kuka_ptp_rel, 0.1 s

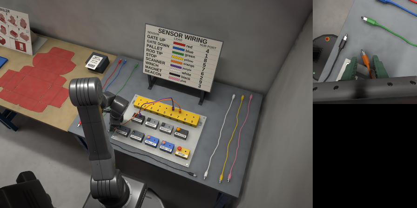R joints -23 38 104 35 45 61, 392 181 872, -17 37 -91, 90 43 0, 35. Torso joints 463. Base. Camera -119 -367 2116, 49 24 -84, 34 -94 -6

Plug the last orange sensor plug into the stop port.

PTP_REL {A1 -0.04, A2 1.10, A3 -0.02, A4 0.69, A5 -0.89, A6 -0.90}
GRIP(27.7)
